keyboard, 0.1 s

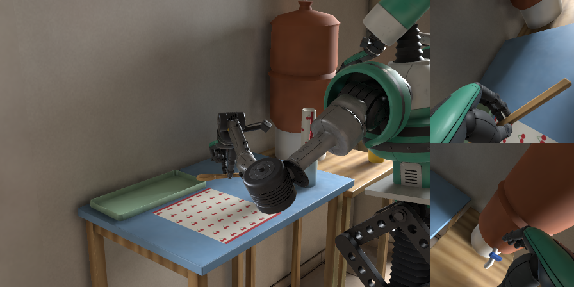R 469 409 1870, 0 100 0, -71 0 70, 96, tips 15 -12 123, 21 106 124, 4 106 125, -13 107 122, -28 104 102. L 33 587 1523, -1 100 5, 17 5 -98, 9, tips 15 -33 124, 24 -57 125, 6 -57 125, -10 -42 56, -22 -41 51. Base. Camera 665, 0 31 95, 100 1 0

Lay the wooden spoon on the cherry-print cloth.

L> a1 s15 q4 x9
